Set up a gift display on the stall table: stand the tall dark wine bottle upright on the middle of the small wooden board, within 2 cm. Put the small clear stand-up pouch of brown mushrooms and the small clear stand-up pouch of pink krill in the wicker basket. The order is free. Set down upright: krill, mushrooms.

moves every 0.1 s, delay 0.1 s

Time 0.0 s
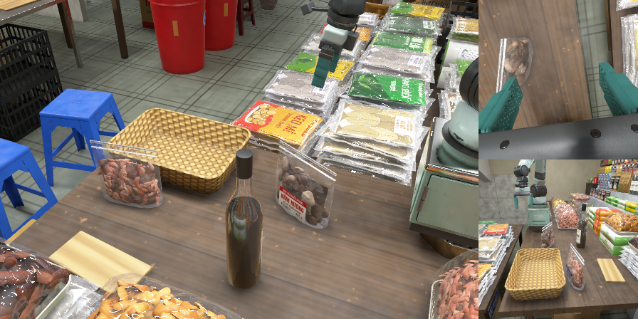C537 R551615487483599504542504590094e596507432

hold
R499502498500501501500
R497504494501502501494
R493509487502505503500
R488514479503509505488
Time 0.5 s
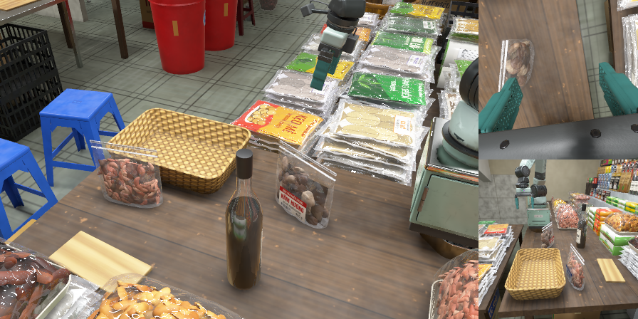C537 R550616485482598505544503590094e597507431

R484519472505512506500
R482522468506513506494
R481524466506514507500
R481524465507514507495e481511469
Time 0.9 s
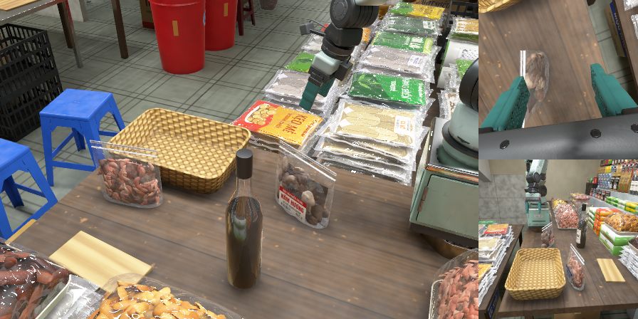C537 R542625473475596516560502580076e595507425

R483522468507514506500e478515462
R485519471506512505500e480517461
R488515478505509504500e485516468
R492510486503506503500
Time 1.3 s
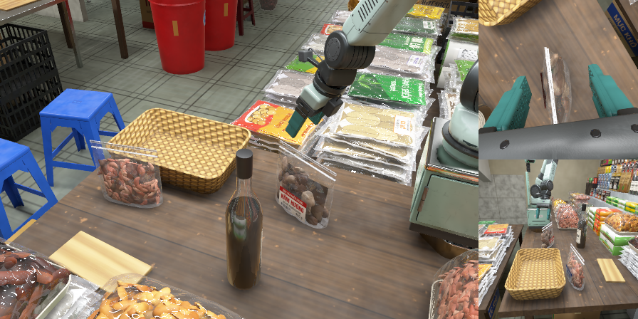C537 R535634459472591531574500567071e586513410

R496505493501503501500
hold
hold
R500501499500500500494
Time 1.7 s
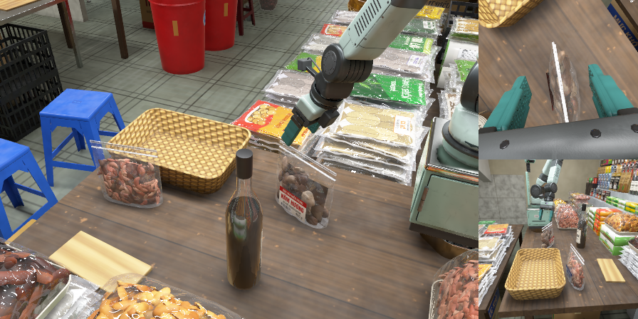C537 R534636457472590534577500564071e583517403

R501505498
R502510498500500500482
R503514497
R504516496
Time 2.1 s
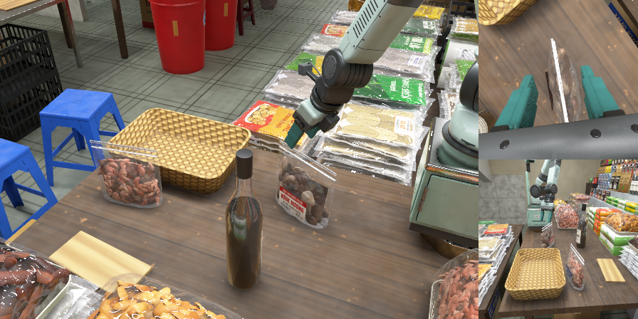C537 R534640456472590534577500564053e582516409

R503516496
R503518495500500500492
R505522494e480510521
R504521494e481511522
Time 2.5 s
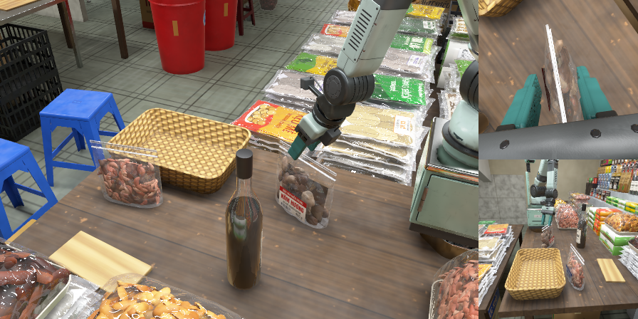C537 R536647454472590534577500564045e576517422

R503514496e487508517
R501507497
hold
hold
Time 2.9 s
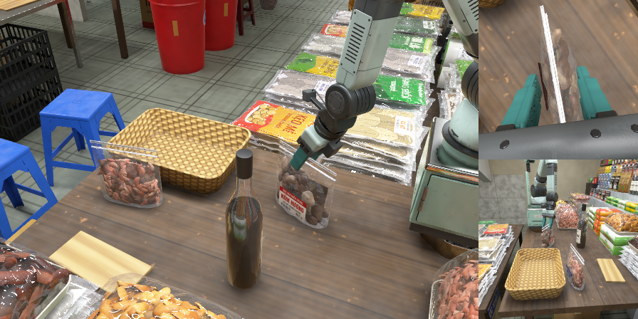C537 R537653452472590534577500564045e570520428

hold
R500500500500500500460
R500500500500500500460
R500500500500500500460
R500500500500500500469
hold
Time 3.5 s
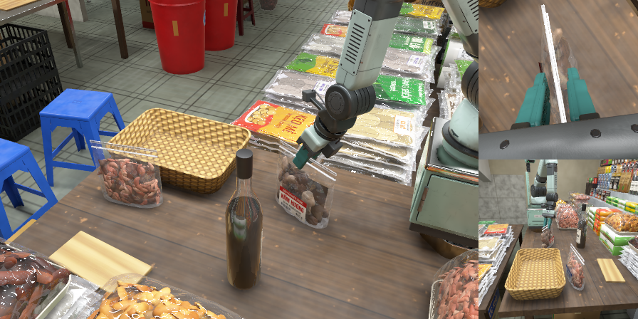C537 R537653452472590534577500564024e570520428

hold
hold
hold
hold
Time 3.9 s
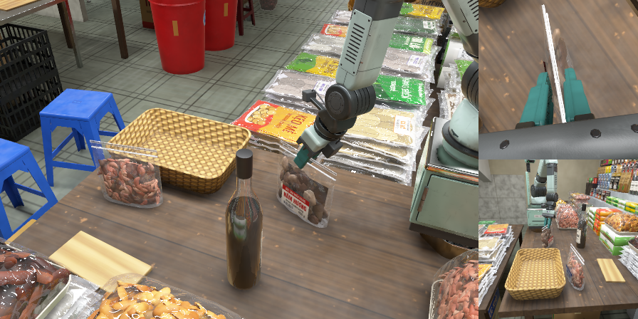C537 R537653452472590534577500564018e570520428

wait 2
R500493501e507495505
R500485501e516489505
R500474501
R500466500
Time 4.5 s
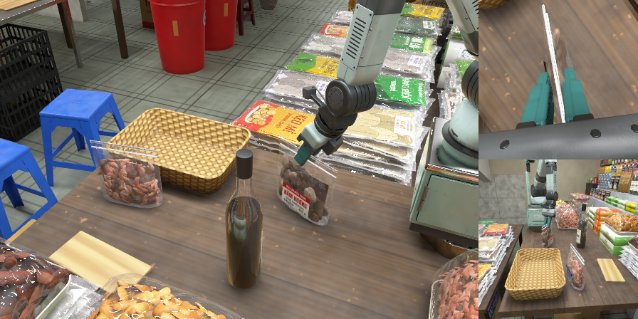C537 R537650452472590534577500564017e573518429

R499470498
R499479498
R500490500
hold
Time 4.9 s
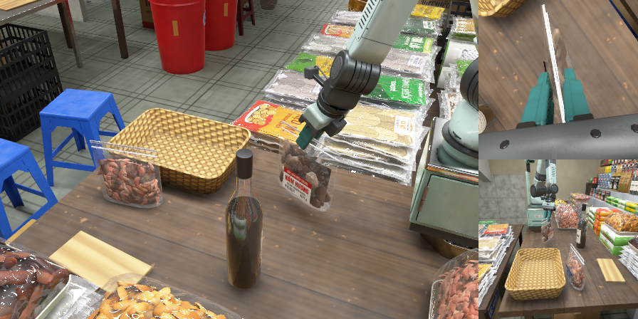C537 R537638452472590534577500564017e586511426

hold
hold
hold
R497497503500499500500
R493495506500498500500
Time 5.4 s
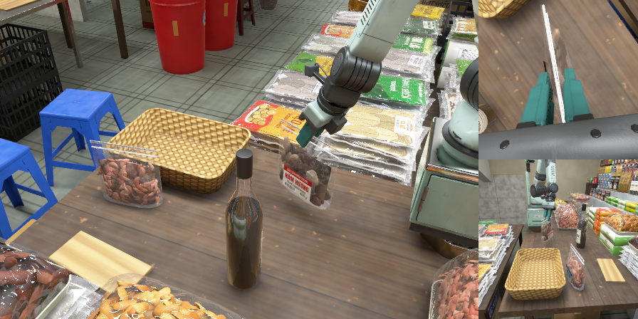C537 R537638452472590534577500564017e587511426

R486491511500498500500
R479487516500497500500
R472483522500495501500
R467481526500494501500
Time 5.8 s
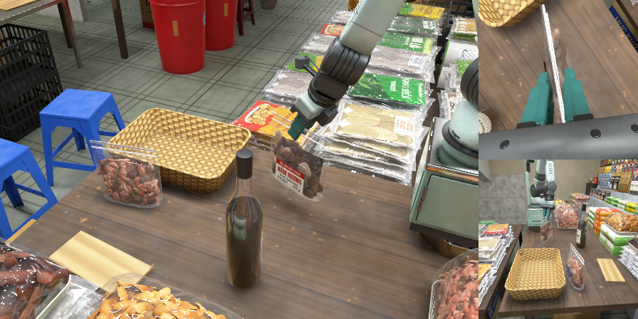C537 R531634457472590533575499566017e587510429

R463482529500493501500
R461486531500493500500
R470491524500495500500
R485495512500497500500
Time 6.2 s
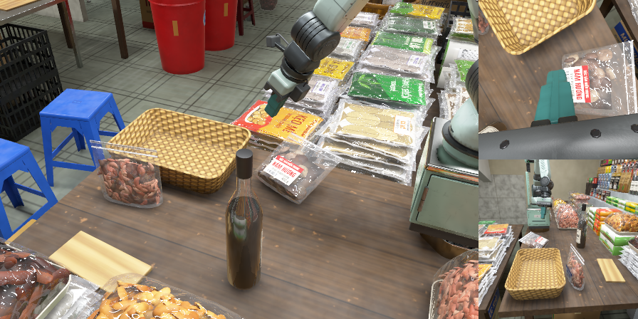C537 R516627469468590530568500573000e585512440

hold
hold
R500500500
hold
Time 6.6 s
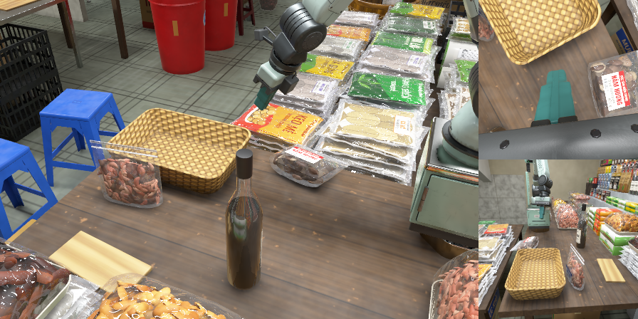C537 R512626472467590529567500575000e585513444

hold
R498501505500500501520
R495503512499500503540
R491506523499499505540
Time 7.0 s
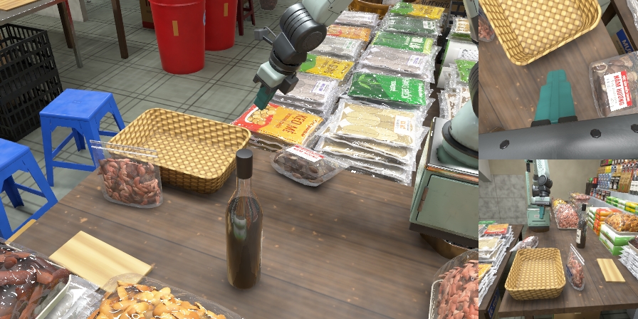C537 R511626473467590529566501575000e584513444

R488508530499498507540
R491505521499498505540e496506516
Re502502514
Re505500511
